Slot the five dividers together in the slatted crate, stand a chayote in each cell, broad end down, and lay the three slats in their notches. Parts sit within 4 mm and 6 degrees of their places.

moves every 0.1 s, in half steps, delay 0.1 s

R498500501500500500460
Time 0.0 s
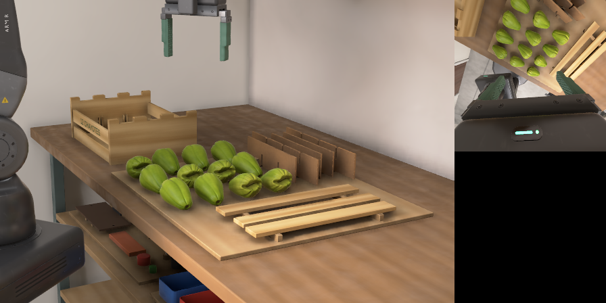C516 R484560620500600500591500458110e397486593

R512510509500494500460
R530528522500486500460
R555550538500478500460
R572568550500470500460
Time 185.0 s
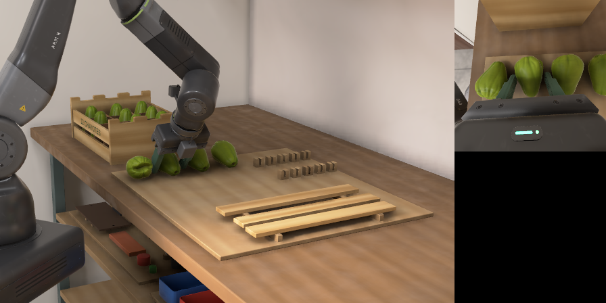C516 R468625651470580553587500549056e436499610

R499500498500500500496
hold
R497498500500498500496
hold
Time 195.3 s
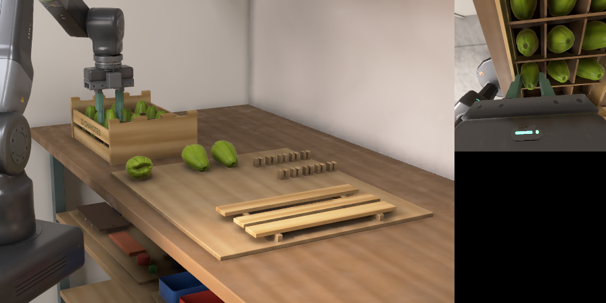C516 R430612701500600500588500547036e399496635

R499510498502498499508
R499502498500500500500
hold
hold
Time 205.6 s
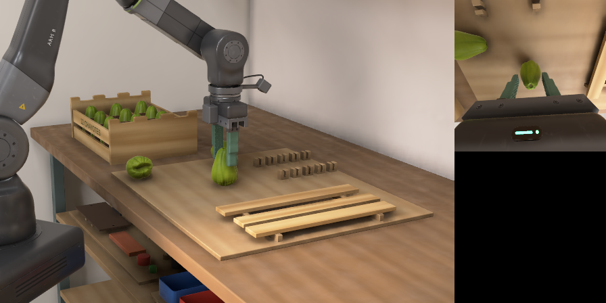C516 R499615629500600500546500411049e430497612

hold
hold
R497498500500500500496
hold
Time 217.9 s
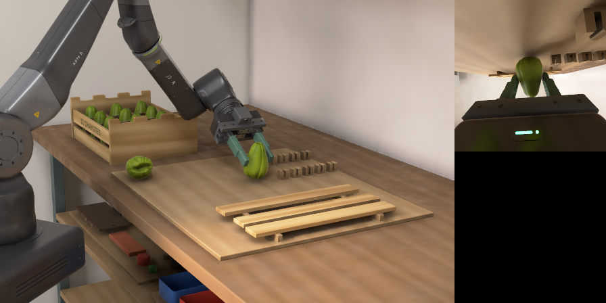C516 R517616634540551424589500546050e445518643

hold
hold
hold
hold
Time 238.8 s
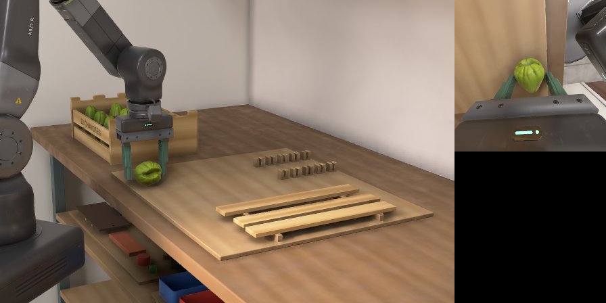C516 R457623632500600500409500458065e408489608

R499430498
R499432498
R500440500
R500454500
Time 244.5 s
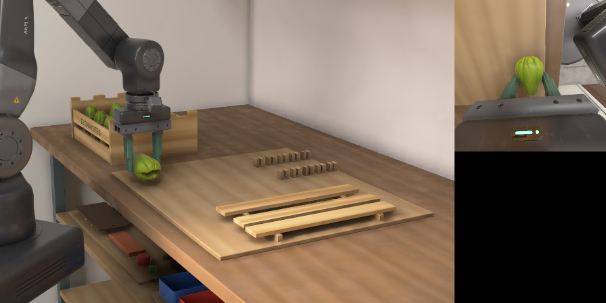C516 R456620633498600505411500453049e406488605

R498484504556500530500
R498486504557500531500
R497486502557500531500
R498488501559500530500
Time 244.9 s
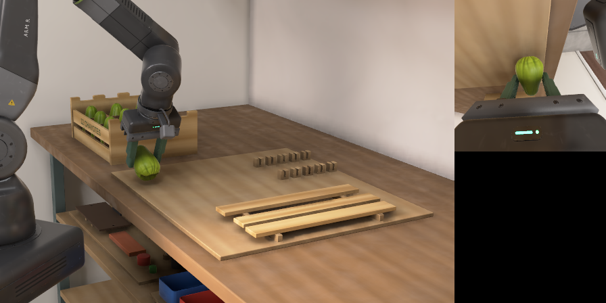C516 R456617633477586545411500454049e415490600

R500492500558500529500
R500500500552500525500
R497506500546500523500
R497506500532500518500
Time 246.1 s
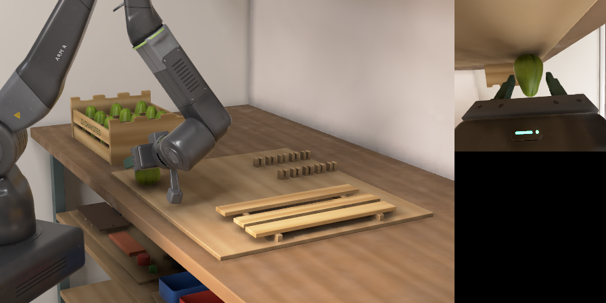C516 R456616633458537583411500455065e451505592

R500496500483500491500
R497494500467498483500
R498494497449494474500
R498496494438480462500
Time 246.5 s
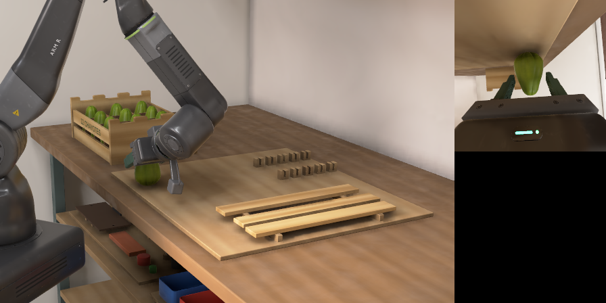C516 R456616633460551577411500454065e442500595

R500496490436464456496
R503496490448458459500
R502496493462458464500
R502498493470458468500
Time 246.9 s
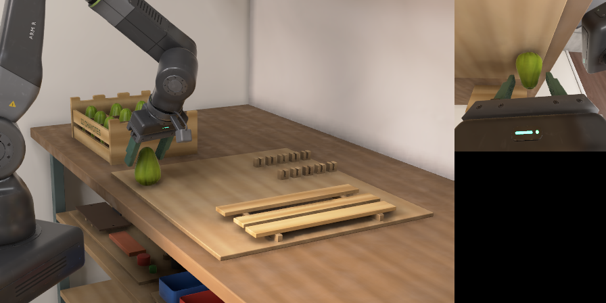C516 R456615631469587539424501435065e417490601

R502498493473454468500
R504498492475436461500
R504498495478418456496
R503498498489408466500
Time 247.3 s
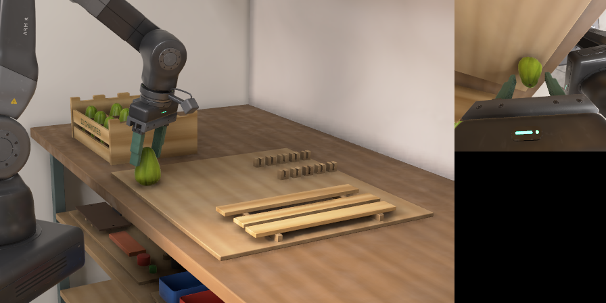C516 R457615630484598510454502411061e407488602

R502500499495408481496
R500502497498416491500
R499502498500428497496
R500504500500448500500
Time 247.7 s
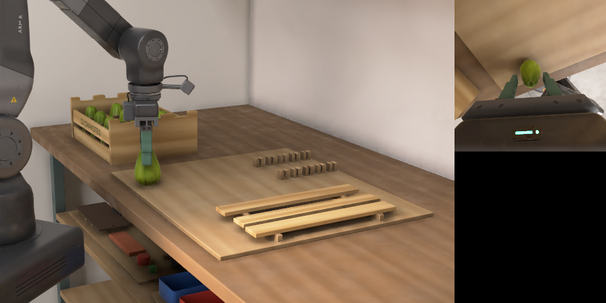C516 R458615629500600500520500402053e402488601

R500504500500468500500
R500502500500484500500
hold
hold
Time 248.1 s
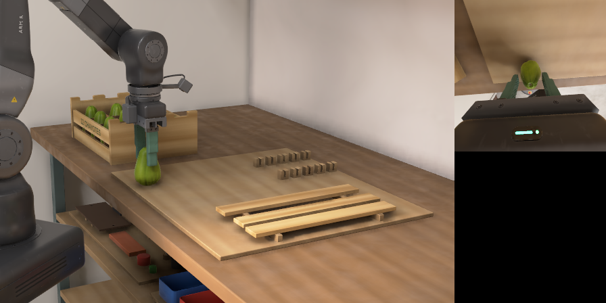C516 R458615629500600500546500411049e403488602

R497498500500502500496
hold
hold
R500500500
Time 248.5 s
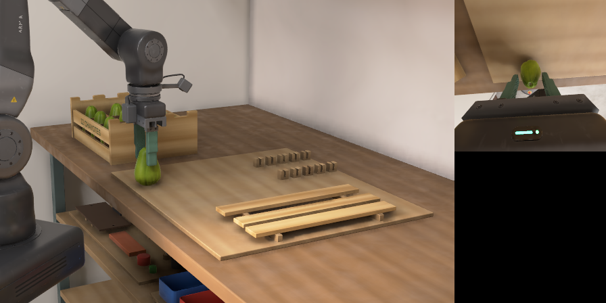C516 R458615629500600500546500411049e403488602

R500500500500500500496
hold
R500500500500500500496
hold
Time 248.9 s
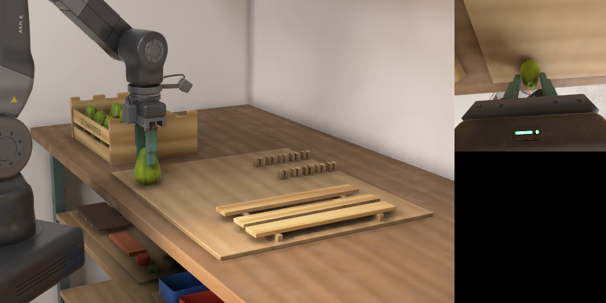C516 R458615629500600500546500411038e403488602

R498500501500500500496
hold
R500496500500500500496
R500472500500500500505
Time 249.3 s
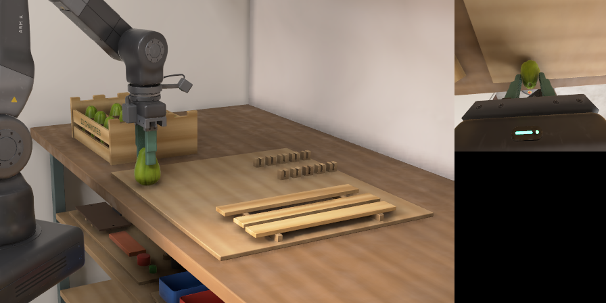C516 R458615629500600500546500411037e403488602

R500444500502498499500
R496418501500486500500
R495408504500470500500
R494414518500454500500
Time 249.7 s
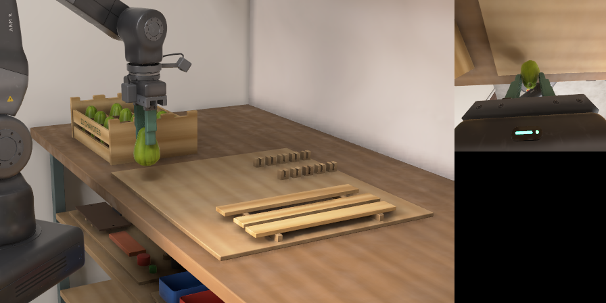C516 R458602630500600500552500415036e396487595

R489428531500444500500
R484446548498440501500
R478462563498438501500
R473480579501438502500
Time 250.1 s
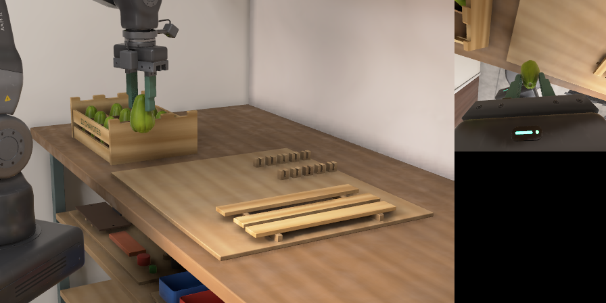C516 R455588638500600500582500443036e389486589

R469494590501438502500
R465500595501440502500
R465502598501440502500
R465502598503438500500
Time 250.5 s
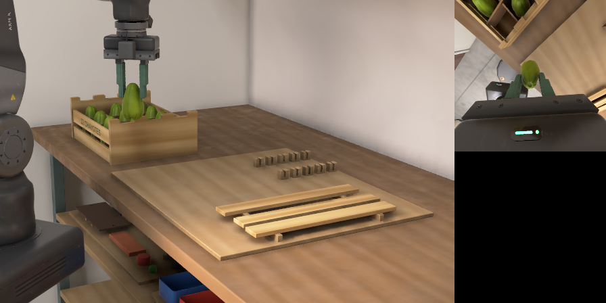C516 R448586657500600499599500486036e393486595

R465502598503438500500
R467502594502442499500
R469502587500446500500
R476502567501460502500
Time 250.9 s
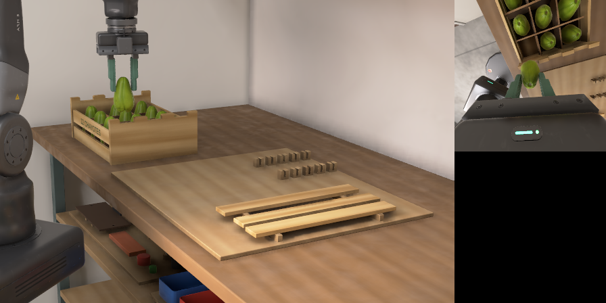C516 R441587678500600499595500531036e396488606

R485500542501474502500
R494500518
hold
R500498497502500499500
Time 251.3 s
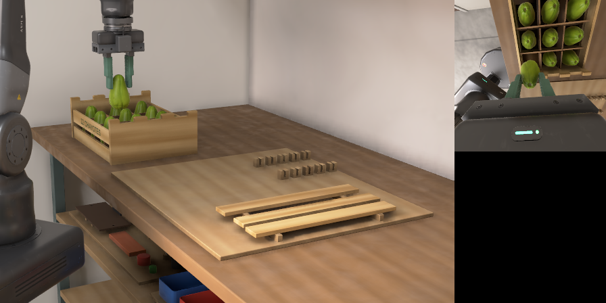C516 R438587686499600499589501546036e397489613

hold
R499502498
R500526497
R500550497
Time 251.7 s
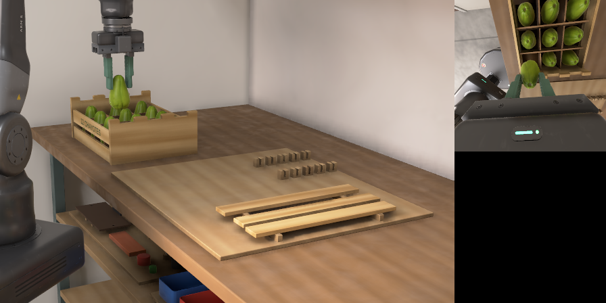C516 R438588686500600500589500546036e397489613

R502562499
R502564499
R500562497
R499560498
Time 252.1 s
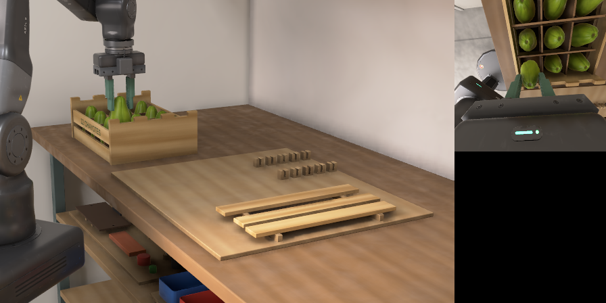C516 R439602685500600500589500546036e399491619

R499554498
R499546498
R499534498
R499524498500498500510
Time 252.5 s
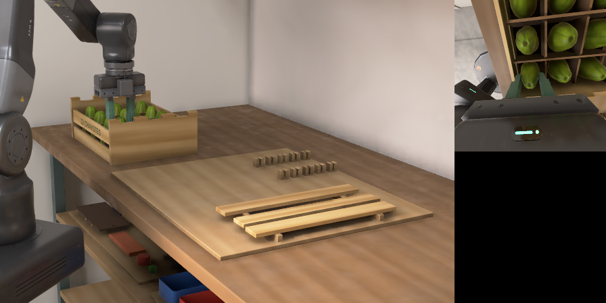C516 R438613685500600500589500546036e401493626

R500512497500498500508
hold
hold
hold
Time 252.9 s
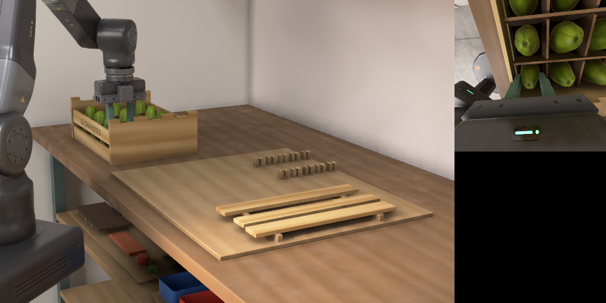C516 R439615685500600500588500547044e402494628

hold
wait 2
R499470498
R502440496500504500500
R512418480500520500500
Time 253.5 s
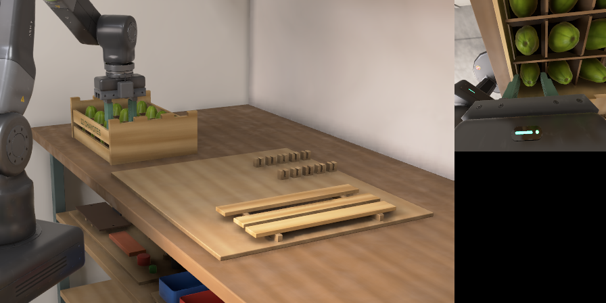C516 R439611685500600500588500547044e402493626

R528414461500536500503
R548442432500542500500
R566478408500540500500
R574500400500540500500
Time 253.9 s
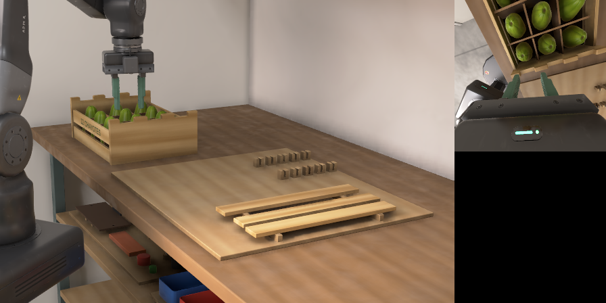C516 R446597675500600500597500523044e400489613

R575504398500540500500
R575506398499540498500
R574506397499540498500
R574506397499540498500
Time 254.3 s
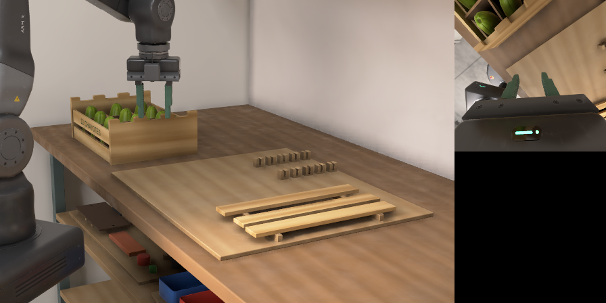C516 R463598653500600501600500493047e402488606

R575506398497538500500
R575506398497538500500
R575506398499540498500
R575504398499540498500
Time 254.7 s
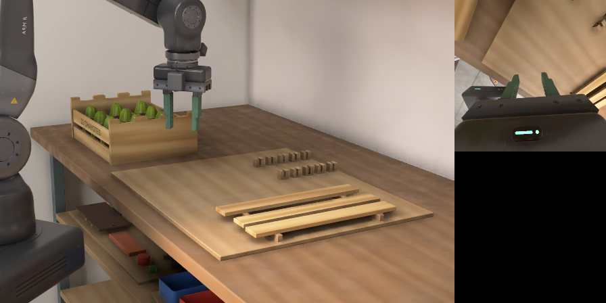C516 R479599631499600501594501465047e407488603

R575506398499540498500
R575506398499540498500
R574506397497538500500
R575506398497538500500
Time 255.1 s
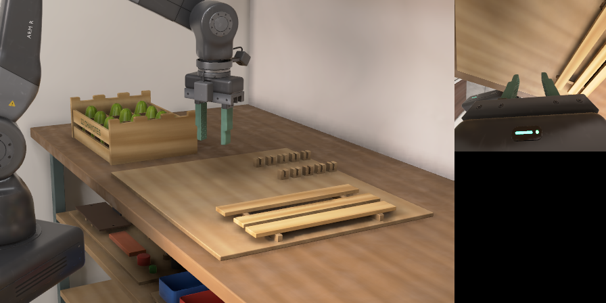C516 R495600610500600501579501439047e416490600

R574510400499538498500
R565528411499540498500
R554546425497540500500
R534550456497532500500
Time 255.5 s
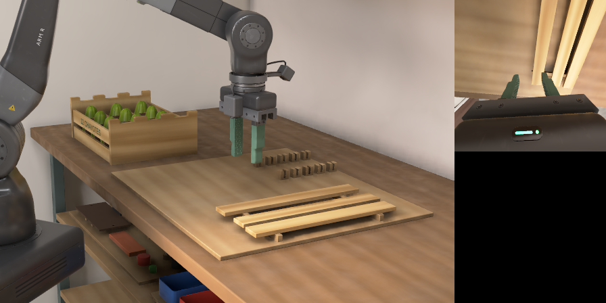C516 R510604589500600501558501418047e430494596

R512540483499522498500
R500522497
hold
R500500500500502500500
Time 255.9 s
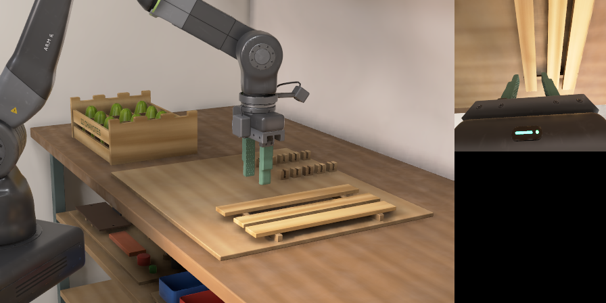C516 R513611585500600500546500411047e438498595

hold
R497500500500500500500
R501502502
R519508511
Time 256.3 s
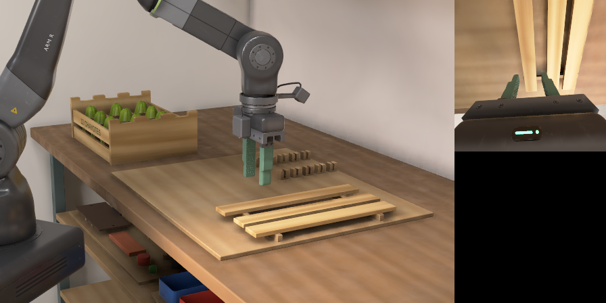C516 R513611585500600500546500411047e438498595

R540514522
R556520530
R561526533500502500500
R551532529
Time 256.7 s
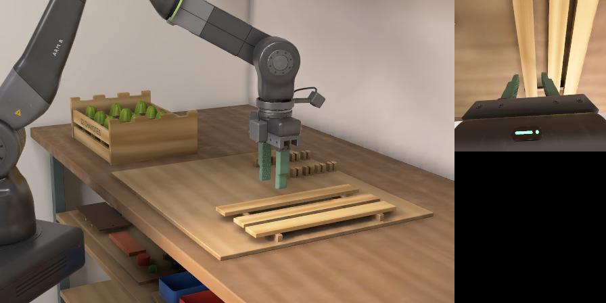C516 R523615590500600500546500411047e445502597

R536534520
R519536511
R508536504
R501530502
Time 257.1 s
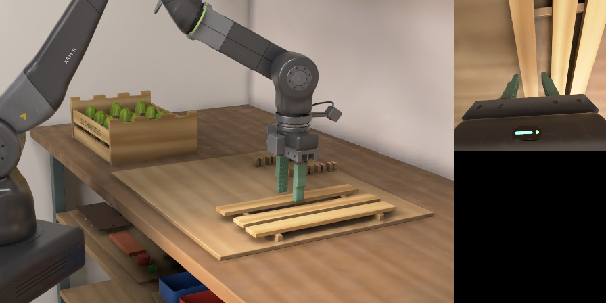C516 R530623594499600500545500411047e455509599

R498520501500500497460
R497508500500500497460
R497502500500500500460
hold
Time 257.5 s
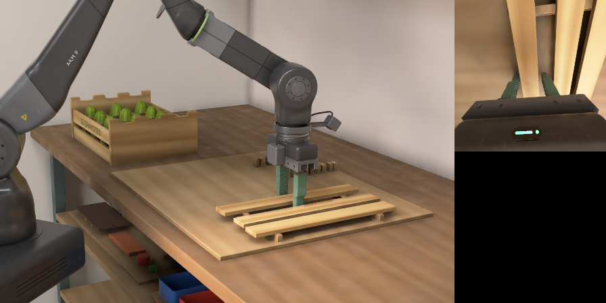C516 R530627594500600500545500411047e457510600

R499498498500500500460
R499498498500500500490
R497494500500500500490
R498468501500500500490
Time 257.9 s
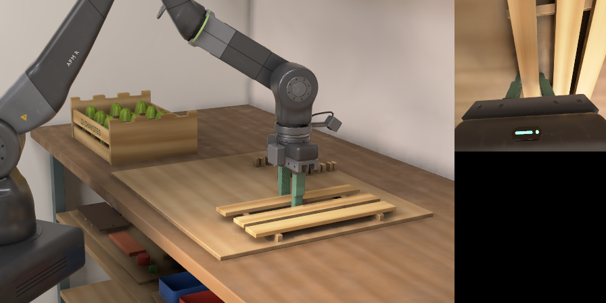C516 R530627594500600500545500411035e457510600

R497434502500496500500
R491402512500480500500
R482388526500462500500
R466404557500452500500
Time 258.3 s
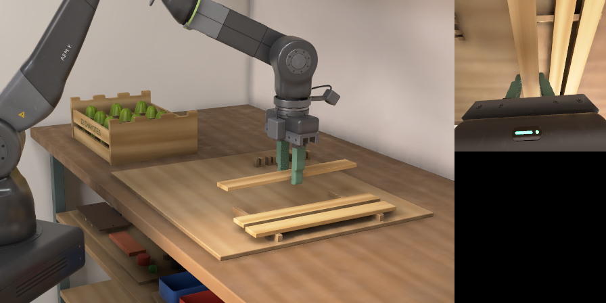C516 R529611596500600500554500416035e451506599

R451432586500450500500
R440464605500454500500
R435488612500458500500
R434500614500460500500
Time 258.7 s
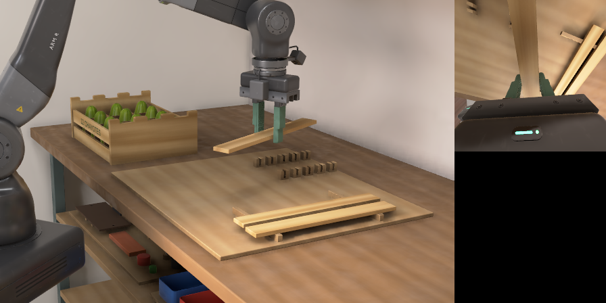C516 R518599615501600500580499440035e437498604

R434502614501460502500
R434500614501460502500
R434502614501460502500
R433502616503460500500
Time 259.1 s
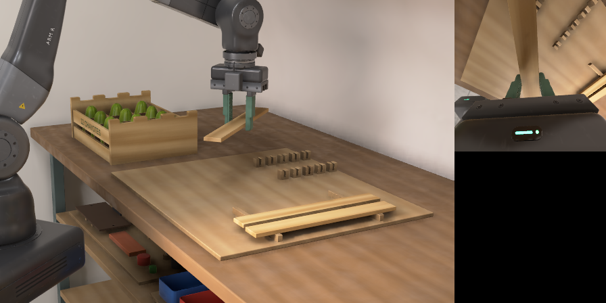C516 R504599640500600499594500466035e429496612

R433502616502462499500
R432500614500462500500
R433502613501460502500
R434502614503460500500
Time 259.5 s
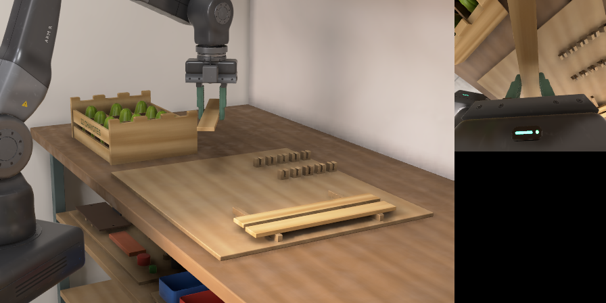C516 R490600664500600499600500495035e422496620

R434502614503462500500
R434500614501462502500
R436500613501460502500
R438502609500462500500
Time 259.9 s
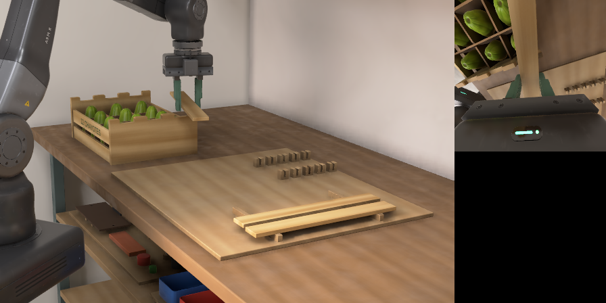C516 R476600689500600500597500525035e418498630

R444502597502468499500
R458500570503476500500
R475498542501484502500
R489498519
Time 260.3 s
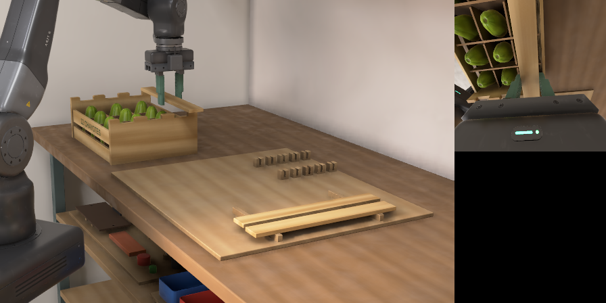C516 R466601708500600500589500545035e415502640

hold
hold
hold
hold
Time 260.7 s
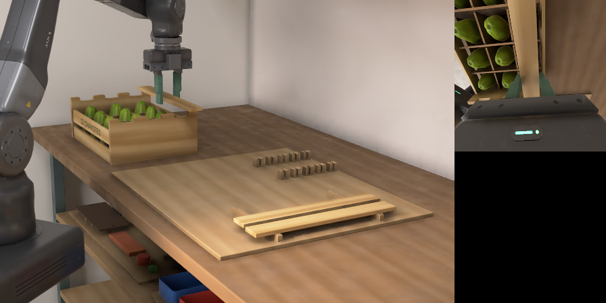C516 R465601709500600500588500547035e415503642

hold
R486500521
R473500546
R465502563
R465504563502500499500
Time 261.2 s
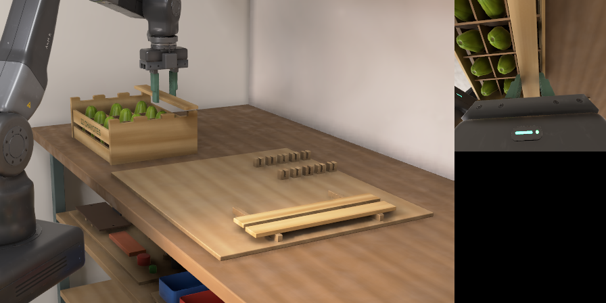C516 R461601716500600500588500547035e414504645

R474512545
R486520524
R493520508
R497518500
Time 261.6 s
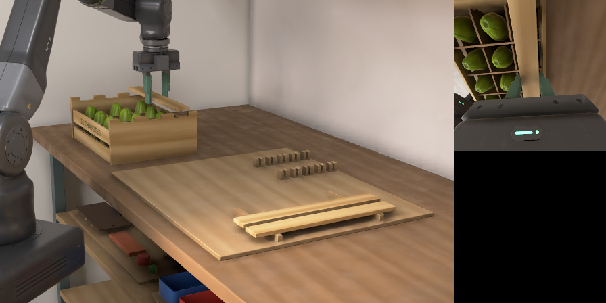C516 R457604725500600500588500547035e412508651

R500516497
R502514499
hold
R499500498
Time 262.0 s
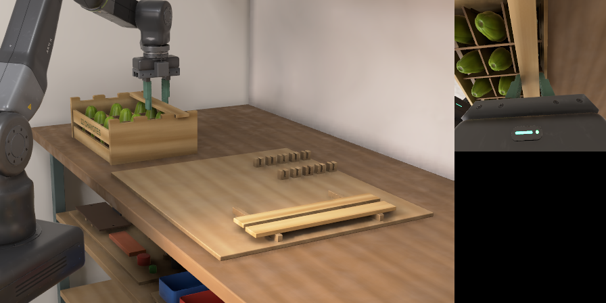C516 R457608725500600500589500547035e413510653

hold
hold
R499500498500500500510
R499500498500500500509
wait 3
